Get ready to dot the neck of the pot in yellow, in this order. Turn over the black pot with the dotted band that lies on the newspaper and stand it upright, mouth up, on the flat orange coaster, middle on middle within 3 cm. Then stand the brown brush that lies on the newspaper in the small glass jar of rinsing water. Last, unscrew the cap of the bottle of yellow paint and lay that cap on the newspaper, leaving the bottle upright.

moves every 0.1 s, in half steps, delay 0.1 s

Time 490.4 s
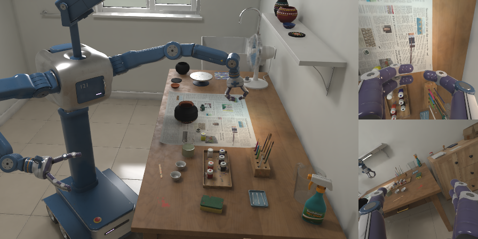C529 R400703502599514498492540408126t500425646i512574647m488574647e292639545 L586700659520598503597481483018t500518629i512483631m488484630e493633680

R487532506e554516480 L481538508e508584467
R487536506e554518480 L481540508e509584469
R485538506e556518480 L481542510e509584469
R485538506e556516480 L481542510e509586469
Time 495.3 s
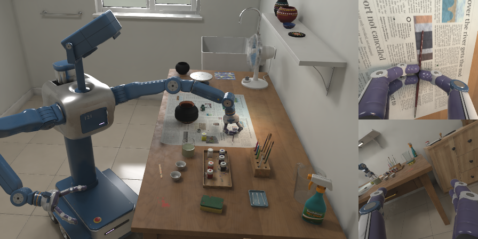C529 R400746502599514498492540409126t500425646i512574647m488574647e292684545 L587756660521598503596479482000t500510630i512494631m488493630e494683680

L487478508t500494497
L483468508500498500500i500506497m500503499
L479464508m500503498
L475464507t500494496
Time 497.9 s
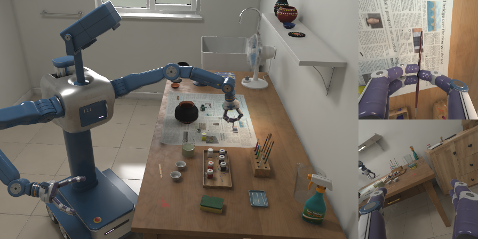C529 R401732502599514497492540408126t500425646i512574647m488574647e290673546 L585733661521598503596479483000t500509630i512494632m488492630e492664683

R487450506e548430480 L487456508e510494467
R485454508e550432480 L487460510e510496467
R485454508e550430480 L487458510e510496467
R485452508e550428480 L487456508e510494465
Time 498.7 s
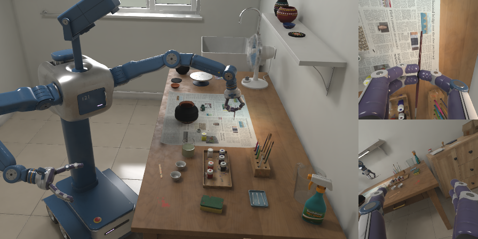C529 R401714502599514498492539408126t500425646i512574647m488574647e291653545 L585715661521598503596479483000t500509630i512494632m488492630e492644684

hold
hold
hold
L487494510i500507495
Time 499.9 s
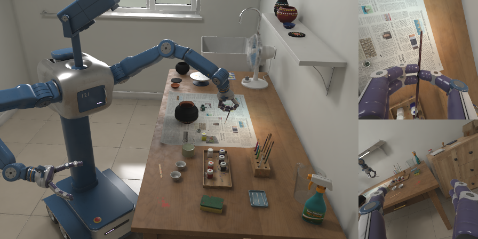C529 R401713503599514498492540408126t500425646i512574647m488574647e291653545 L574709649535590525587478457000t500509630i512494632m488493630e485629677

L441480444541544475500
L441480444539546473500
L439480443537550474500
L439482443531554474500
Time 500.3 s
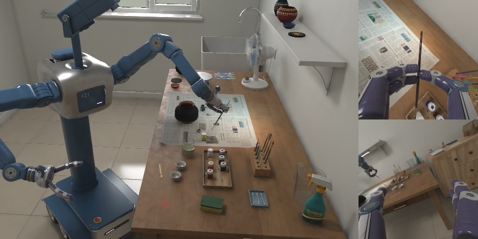C529 R401713503599514498492540408126t500425646i512574647m488574647e291653545 L563705636562570535563482425000t500509630i512494632m488493630e475619666

L439484443528556477500
L437488439524558477500
L436492437518558482500
L436498435513560486500
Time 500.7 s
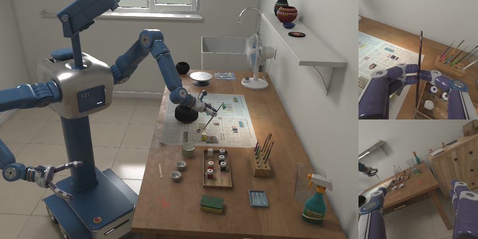C529 R401713503599514498492540408126t500425646i512574647m488574647e291653545 L550701621584550518525493403000t500509630i512494632m488493630e463612658

L439504439509558491500
L450506453506546495500
L469506471502528498500
L484502486498514500500i500507496m500502499
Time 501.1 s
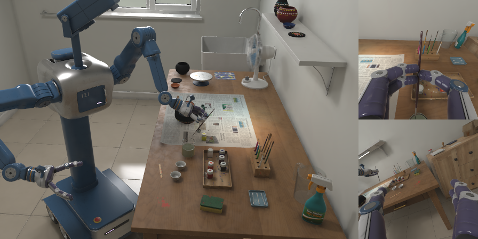C529 R400713503599514498492540408126t500425646i512574647m488574647e291653545 L538702608589543487485500401000t500509630i512494632m488493630e455608654

hold
L500498502500502500500
L500498504
hold
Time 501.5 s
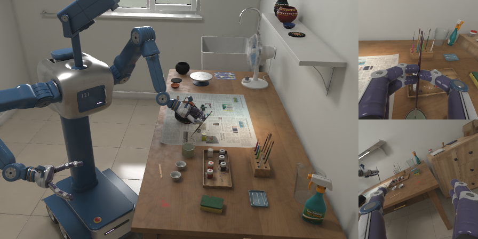C529 R401713503599514498492540408126t500425646i512574647m488574647e291653545 L536702605588543480478500402000t500509630i512494632m488492630e455608654

hold
hold
L498496504
L501496506
hold
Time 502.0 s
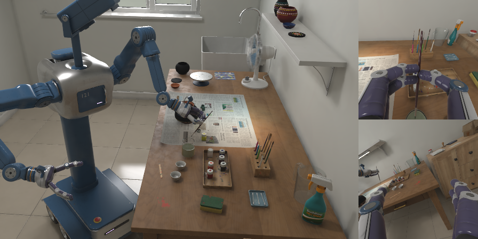C529 R400713503599514498492540408126t500425646i512574647m488574647e291653545 L536702605588543480478500402000t500509630i512494632m488492630e455608655

hold
hold
L488508503500500496500
L476522505497500494500
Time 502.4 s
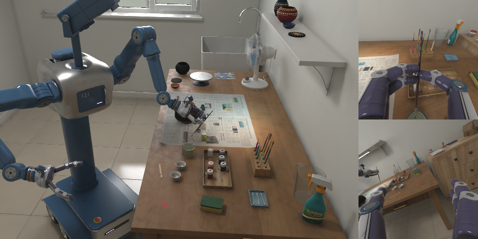C529 R401713503599514498492540408126t500425646i512574647m488574647e291653545 L536702605588543480478500402000t500509630i512494632m488492630e456608655

L470544505497500494500
L470562505499500494500
L473576507
L479576506
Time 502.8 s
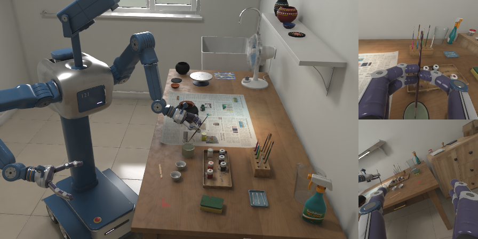C529 R400713503599514497492540408126t500425646i512574647m488574647e291653545 L531713606590539480478500402000t500509630i512494632m488492630e455613646

L483566506
L487550506
R485492506 L491534505
L494520505
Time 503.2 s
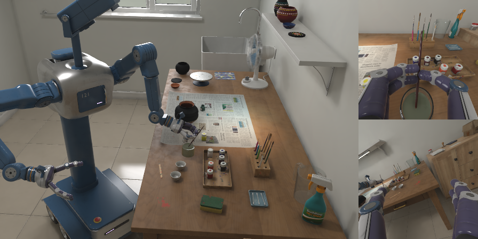C529 R401713503599514497492540408126t500425646i512574647m488574647e291653545 L528726607590539480478500402000t500509630i512494632m488492630e458623636

L496508504
hold
hold
L498498502t500496499i500504499m500500502
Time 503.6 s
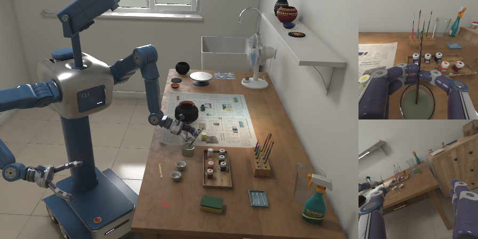C529 R400713502599514498492540408126t500425646i512574647m488574647e291652545 L527728607590539480478500402000t500509630i512494632m488492630e459626635

Lt500508509i500489510m500486512
Lt500536519i500466519m500465520
Lt500555516i500440514m500447515
Lt500552506m500451505
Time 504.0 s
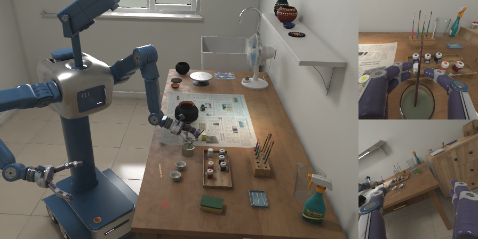C529 R401713502599514498492540408126t500425646i512574647m488574647e291652545 L528728607590539480478500402042t500530646i512472648m488469648e459626635

Lt500532498i500466497m500468497
Li500484496m500484496
Lt500507497
Lt500504498
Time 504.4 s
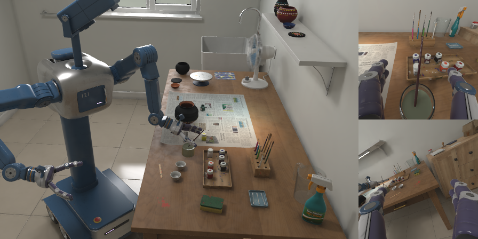C529 R401713502599514498492540408126t500425646i512574647m488574647e291652545 L528728607590539480478500402126t500572647i512428648m488428647e459626635

L489494505t500491499i500510499m500511499
L475488507t500486500
L459478513i500510499m500510499
L444466520502498498500t500492499i500510499m500511499
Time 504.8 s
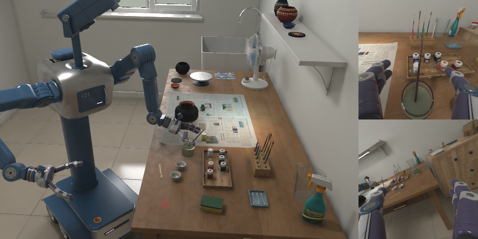C529 R401713502599514498492540408126t500425646i512574647m488574647e291652545 L524727607590539480478500402108t500563646i512437647m488438647e456624634

L453450531504498496500t500495500i500512500m500512500
L477438543507496493500t500495500i500512500m500513500
L502446554508492497500t500494500i500513500m500513500
L517466564504486504500t500493500i500512500m500512500
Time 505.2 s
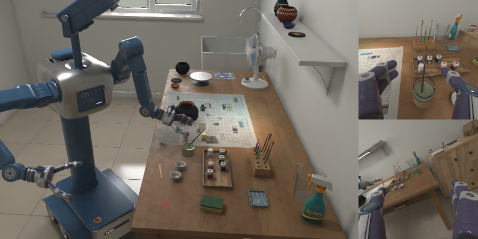C529 R400713502599514498492540409126t500425646i512574647m488574647e291652545 L518714616592537484481505402085t500555646i512452646m488454646e444614637

L524490568499482510500t500492500i500512500m500512500
L526508566496480515500t500492500i500512500m500510500
L523524562496480517500t500491500i500505500m500505500
L521540560502482516500t500491500i500505500m500504500
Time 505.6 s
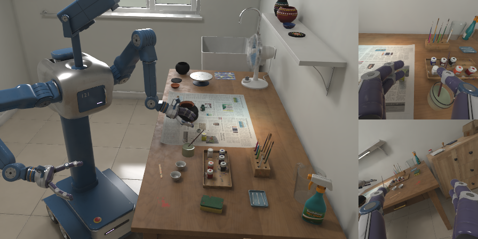C529 R400713502599514498492540408126t500425646i512574647m488574647e291652545 L522715628589544494492502400064t500546646i512465647m488465646e456610652

L520556554515490512500t500491500
L517572546529496509500t500499500
L514574539533500506500t500496499i500506499m500505499
L509556529527502505500t500499500i500501500m500501500
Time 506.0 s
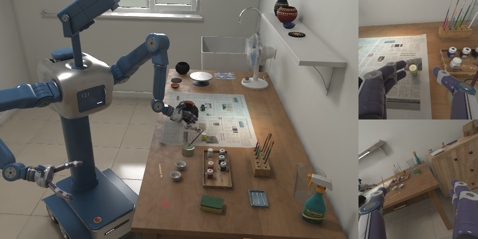C529 R401713503599514498492539408126t500425646i512574647m488574647e291652545 L527729639585552506498516401054t500539646i512468647m488468646e472618662

L504530520516502502500t500495499i500502500m500502500
L499510512t500496500i500498500m500498500
Lt500497500i500501500m500501500
L498498504500500500500i500498500m500499500
